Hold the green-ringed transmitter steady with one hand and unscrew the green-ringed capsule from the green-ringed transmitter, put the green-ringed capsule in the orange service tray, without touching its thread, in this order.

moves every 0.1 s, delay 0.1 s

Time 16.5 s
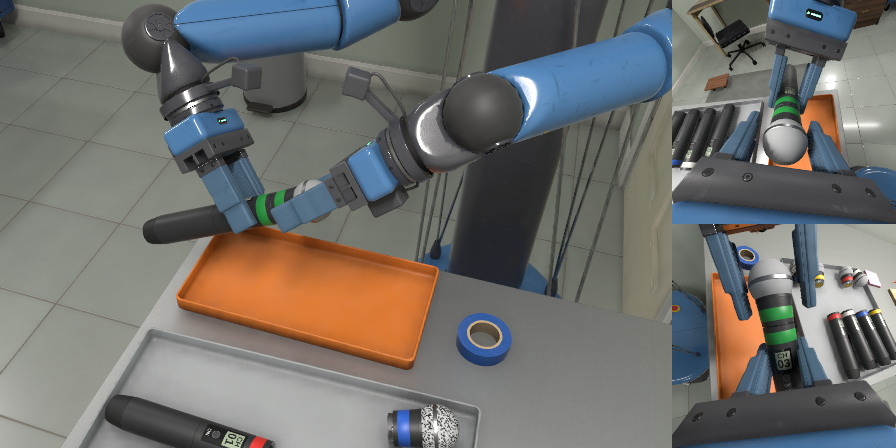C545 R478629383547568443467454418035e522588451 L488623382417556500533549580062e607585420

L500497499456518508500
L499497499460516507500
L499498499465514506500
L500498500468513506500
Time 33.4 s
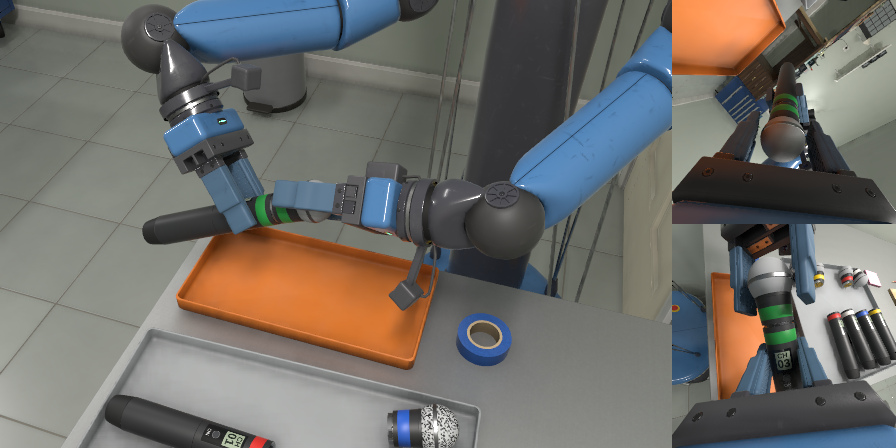C545 R478629383547568443467454418035e522588451 L488621384410523538460422452062e600581410

L500501501484507503460
L500500500496502501460
L500500500500500500460
L500499500506497499490
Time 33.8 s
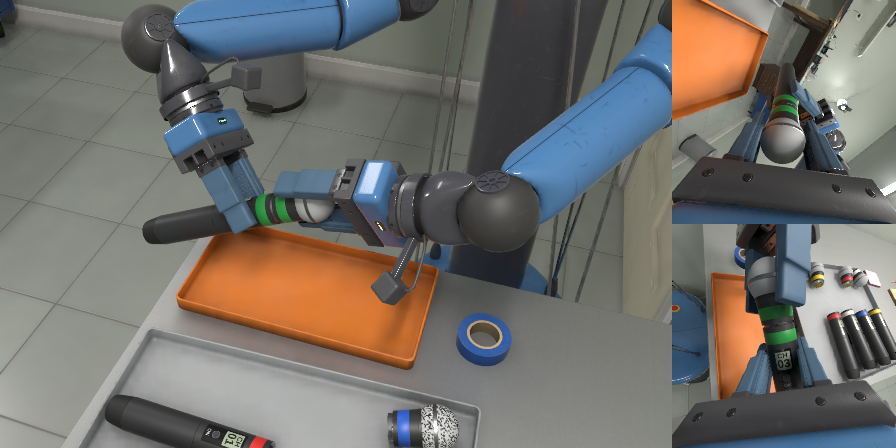C545 R478629383547568443467454418035e522588451 L488622385414531540460410483048e599580409

L499497500520491496490
L499497499535486494490
L499497499544482493500
L499497498548480491500
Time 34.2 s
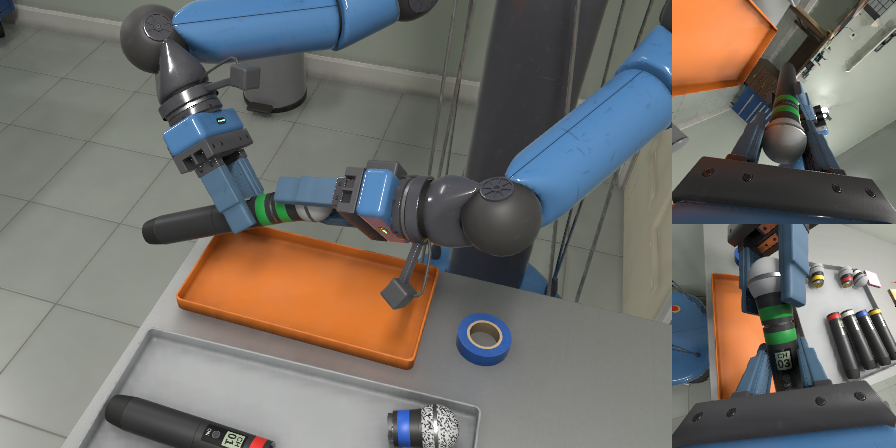C545 R477629383547568443467454418035e522588451 L488621384409522537460426446047e600581410

L499497497549480491500
L499497497550480491500
L499498497550480491500
L500499497548480492500
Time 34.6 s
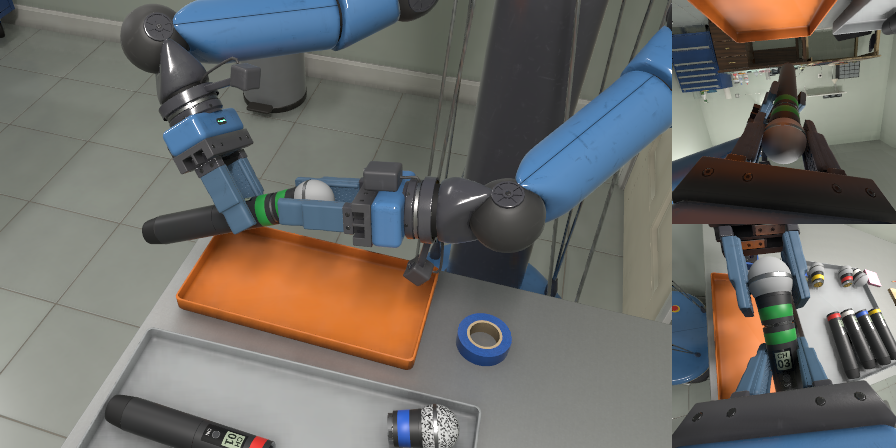C545 R477629383547568443467454418035e522588451 L488620383403513522476482405047e604583415

L500500497545482492500
L500500497542483493500
L500500498538485494500
L500500498533487495500
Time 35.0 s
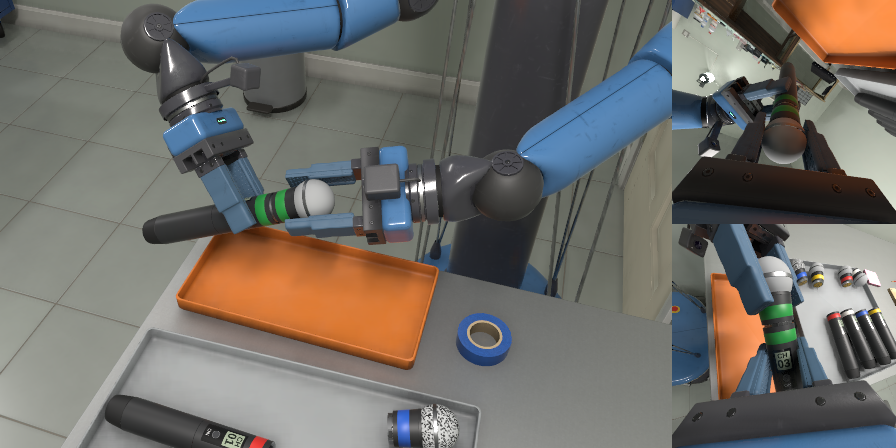C545 R477629383547568443466454418035e522588451 L487620382401516503506549413047e610586421

L501501499531488495500
L501501499530488495500
L501501499530488496500
L501501499529488496500
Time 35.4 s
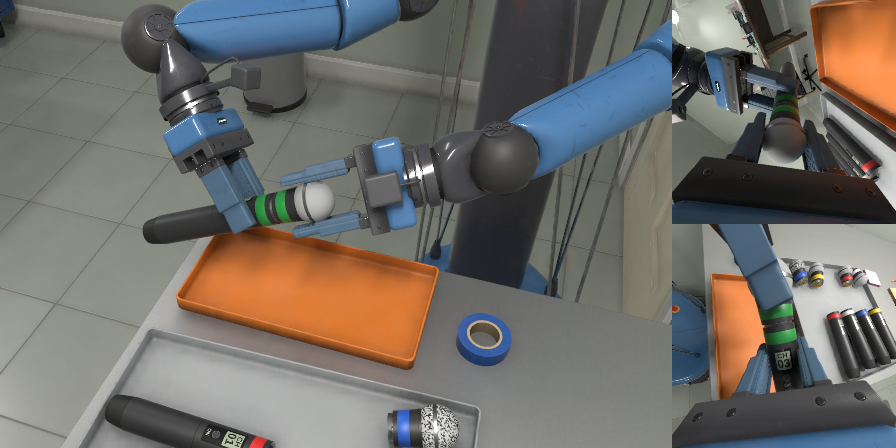C545 R478629383547568443466454418035e522588451 L488621381404526493525581448047e612586423

L501500500529488496500
L501500500530488496500
L500501500532488496500
L501501500533487495500
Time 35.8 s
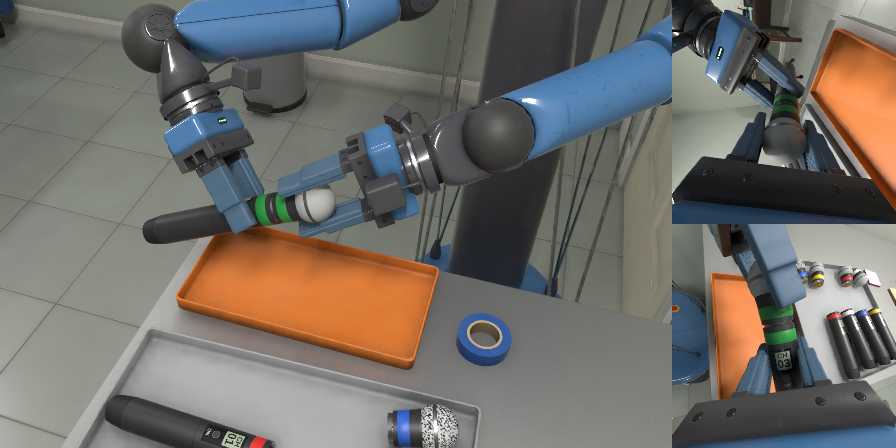C545 R478629383547568443467454418035e523588451 L488622381408536489537592493047e612586424

L501501501536485494500
L501501501541483494500
L501501502545481493500
L501501502548480493500
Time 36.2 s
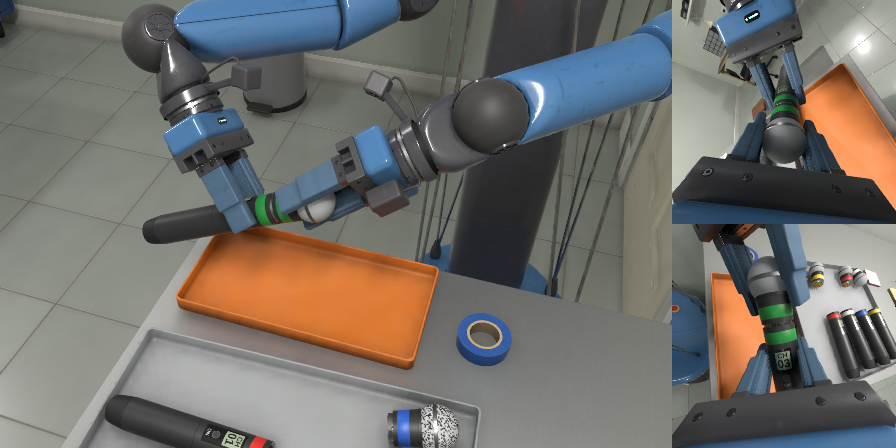C545 R477629383546568443467454418035e523588451 L488623381414550493541577550047e610586422

L501500503550479493500
L502500503550479492500
L502499503550479492500
L502498503550478492500
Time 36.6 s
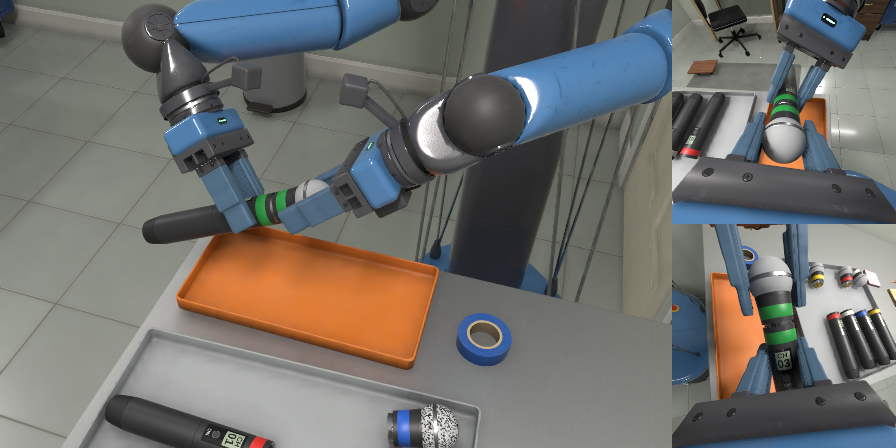C545 R478629383547568443467454418035e523588451 L489624382421560509523516596047e604584418

L502497503547480492500
L502496502542482493500
L502497501529488495500
L501497500513495498500
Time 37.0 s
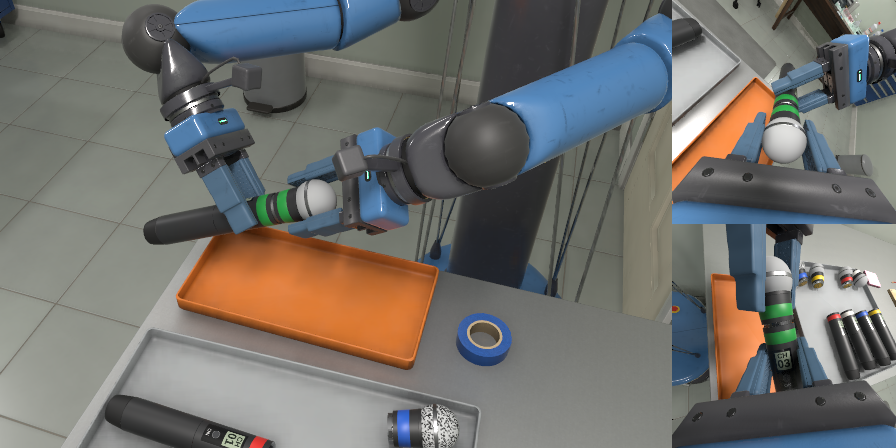C545 R478629383547567443467454418035e523588451 L490623384422556528493448585047e600582413

L501498500503498500500
hold
L502498500500500501515
L501499500
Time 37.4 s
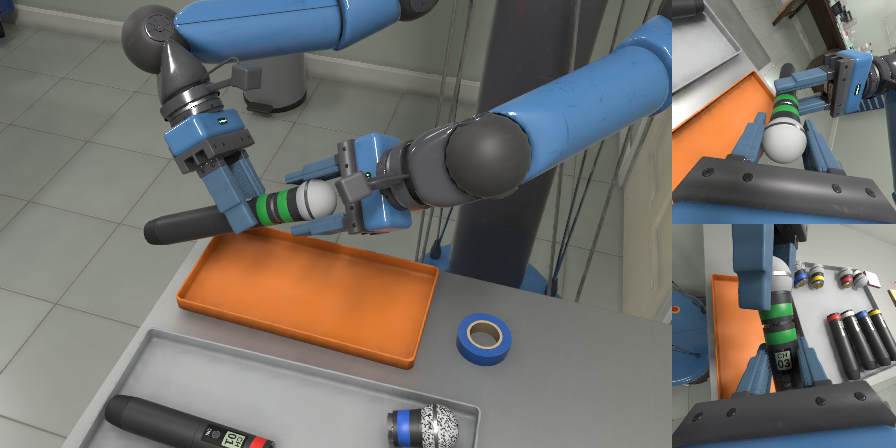C545 R478629383547567443467454418035e522588451 L489623384422555531488439578047e600581412

L499499500
L499499500
hold
L500501501490504502500
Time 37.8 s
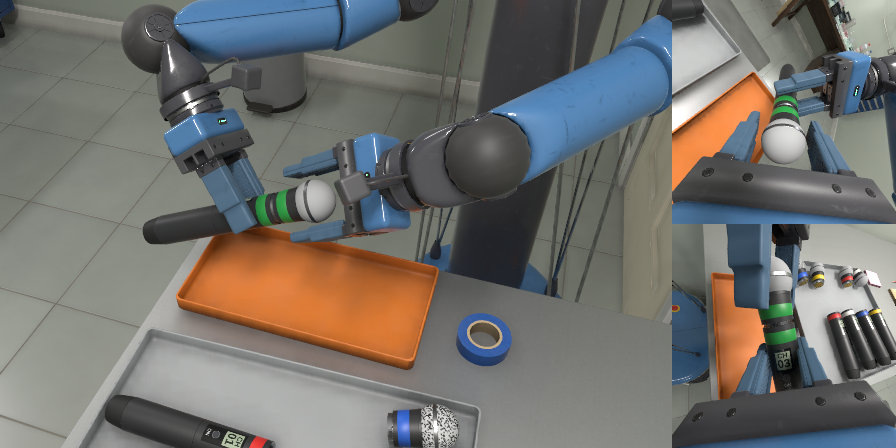C545 R478629383547568443467454418035e522588451 L489623383422554531488439578062e600581412

L500501500475510505500
L500501498462515507500
L500500497454519508500
L500500498451520508500
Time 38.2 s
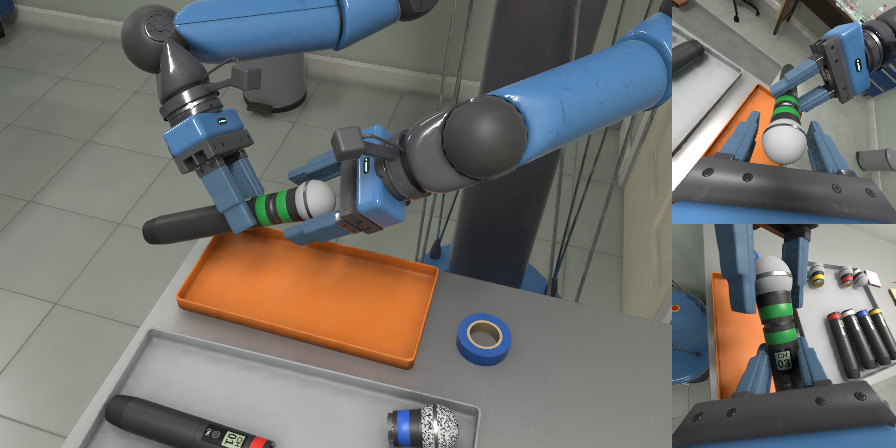C545 R478629383547568443467454418035e522588451 L489623383422559519507477597062e601582414

L500499497451520509500
L500499497451520509500
L499498497450520509500
L499497498452520509500
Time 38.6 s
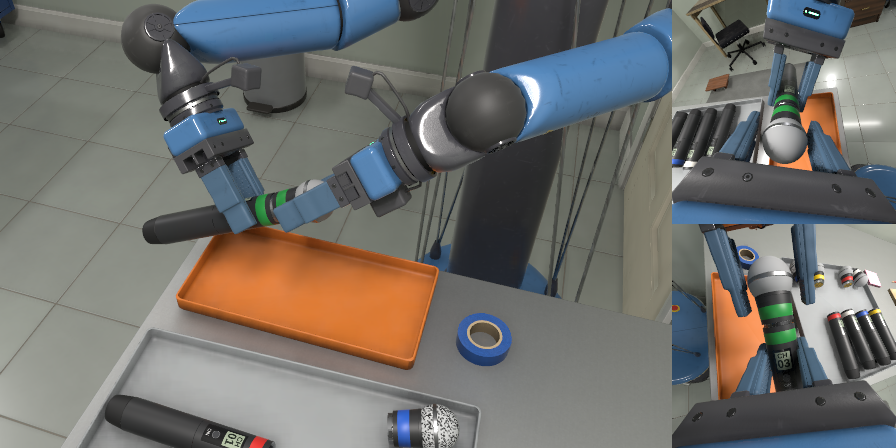C545 R478629383547568443467454418035e522588451 L489623382417556499534551579062e606585420

L499498499455519508500
L499498499458517508500
L500498499463515507500
L500497500467513506500
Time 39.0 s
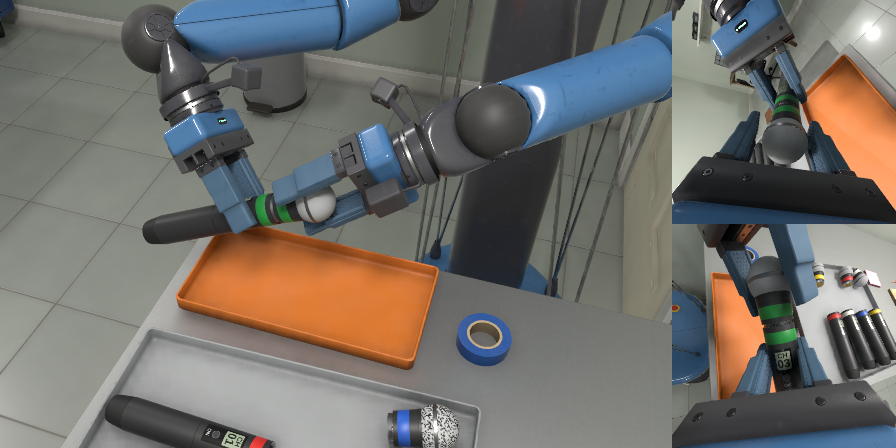C545 R478629383547568443467454418035e522588451 L488622381409540490539591513062e612586424

L500498500469513505500
L500498501471512505500
L500497501471512506500
L500498501471512505500
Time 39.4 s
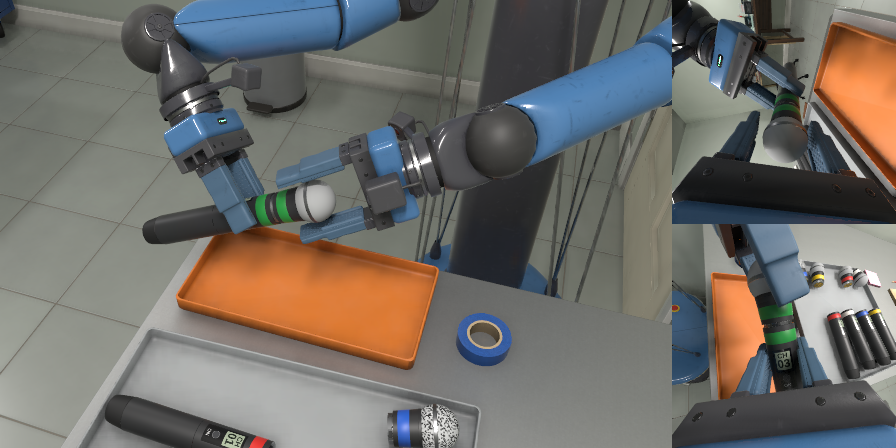C545 R478629383547568443467454418035e522588451 L488621381405530491532590471062e612586424

L499498501471512505500
L499498501470512506500
L500498502469512506500
L500498502467513506500
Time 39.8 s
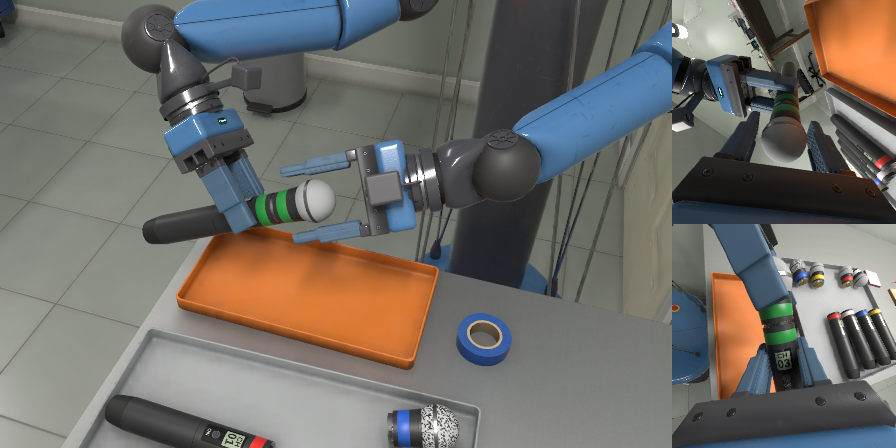C545 R478629383547568443467454418035e522588451 L488621381402520497516569430062e611586422

L500498502463515506500
L500498503460517507500
L501499503455519508500
L501499503452520508500
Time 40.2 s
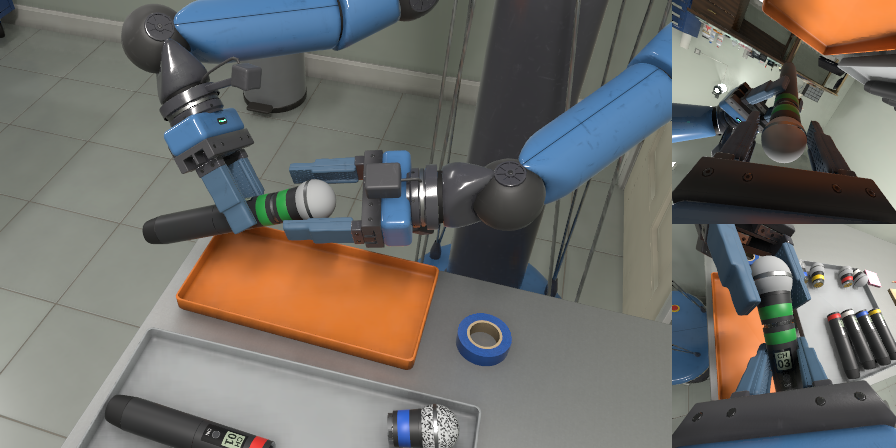C545 R478629383547568443467454418035e522588451 L488620382401512512491520402062e608585419

L501500503450520509500
L501501504450520509500
L502502503450520509500
L502502503451520509500
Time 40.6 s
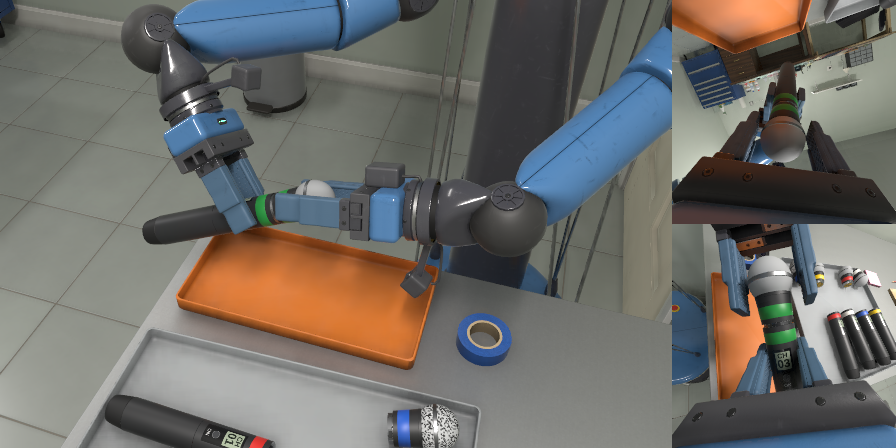C545 R478629383547568443467454418035e522588451 L488620384406516531465446423062e602582412

L501502502455518508500
L501502501461516506460
L501501501477510504460
L500500500492503501460
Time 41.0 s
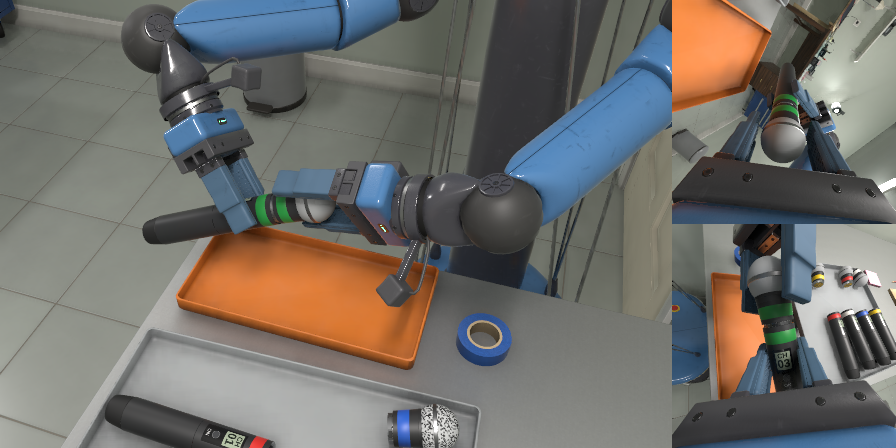C545 R478629383547568443467454418035e522588451 L489621384413530540460411480062e599580409

L500500500499500500500
L500499501502499500500
L500498500515494498460
L499497500530488495490
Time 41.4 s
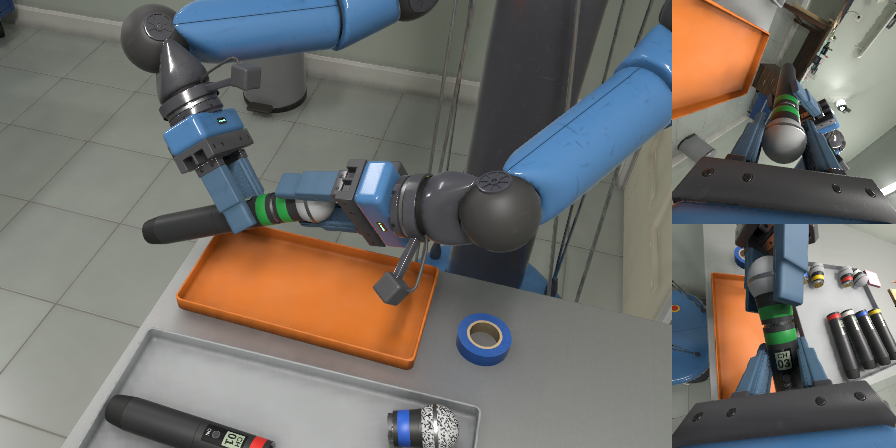C545 R478629383547568443467454418035e522588451 L489621384413530540460411479048e599580409

L499497499540483493490
L499497498546481492490
L499497498549480491500
L499497497550480491500
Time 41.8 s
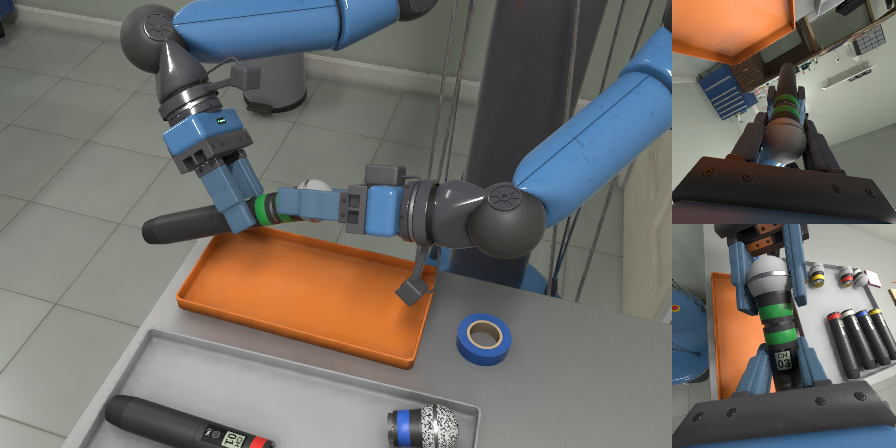C545 R477629383547568443467454418035e522588450 L488621384406516531465448422048e601582411

L499498497550480491500
L499499497549480491500
L500499497547481492500
L500500497544482493500
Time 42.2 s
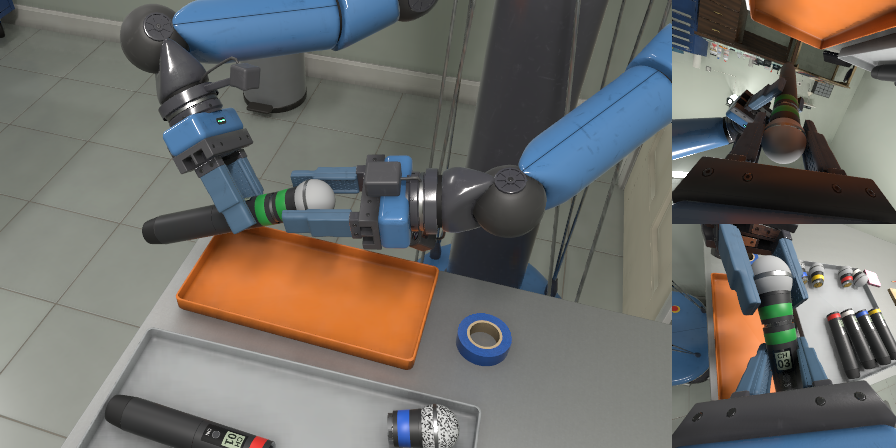C545 R477629383547568443467454418035e522588450 L488620382401513511492521402047e607585417

L500500498539484493500
L500500498534486494500
L500501498532487495500
L500501498531488496500
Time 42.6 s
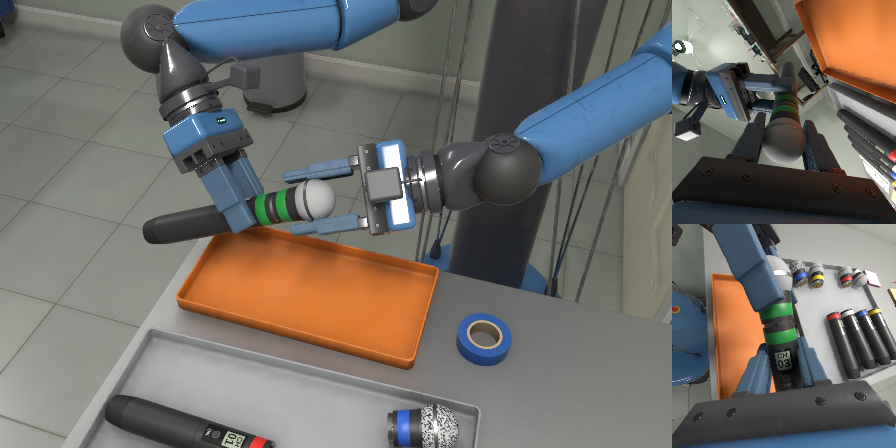C545 R477629383547567443466454418035e522588450 L488621381402521496517569430047e611586422

L501501499529488495500
L501501500529489495500
L501501500529489496500
L501501500530488496500
